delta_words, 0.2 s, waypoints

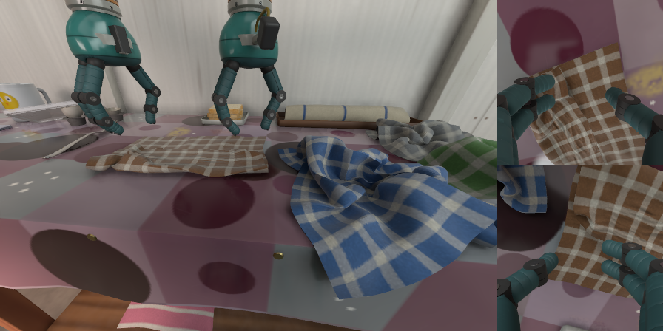R 2 76 299, 0 100 -1, -94 0 -33, 44, tips 0 -31 145, 12 30 147, -12 30 146. L -214 73 308, 0 100 0, 43 0 90, 52, tips 0 35 145, 12 -33 146, -12 -34 146. Base. Head 6 29. Camera 925, 0 48 88, 100 0 0

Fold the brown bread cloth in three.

R right 3 up 2 away 13 ccw 6 close 1t500500500i500500500m500500500 L left 1 up 1 away 8 ccw 17 close 1t500500500i500500500m500500500 B500500500 E500500
